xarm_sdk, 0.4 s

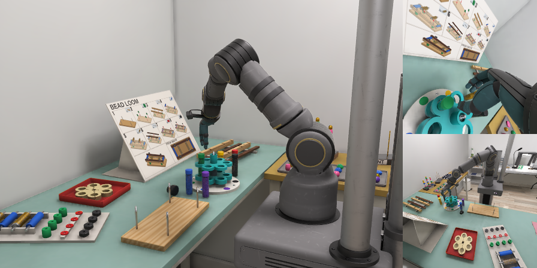R 480 -315 143, 1 0 -100, 55 -83 0, 32, tips 12 17 104, 18 62 105, 3 62 105. Base. Camera -102 894 501, 43 -87 -23, -90 -44 -1
arm.set_servo_cartesian([480.4, -314.7, 143.4, 180.0, -0.5, 33.6])
arm.set_gripper_position(338)
arm.move_thumb(12.3, 17.3, 104.3)
arm.move_index(18.0, 61.8, 105.3)
arm.move_middle(3.4, 62.2, 105.3)
base.move(0.0, 0.0, 0.0)

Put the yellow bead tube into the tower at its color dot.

arm.set_servo_cartesian([474.1, -394.8, 122.4, 179.6, -0.2, 14.2])
arm.set_gripper_position(359)
arm.move_thumb(12.4, 16.5, 104.3)
arm.move_index(18.0, 62.8, 105.3)
arm.move_middle(3.4, 62.3, 105.2)
base.move(0.1, 0.0, 0.0)
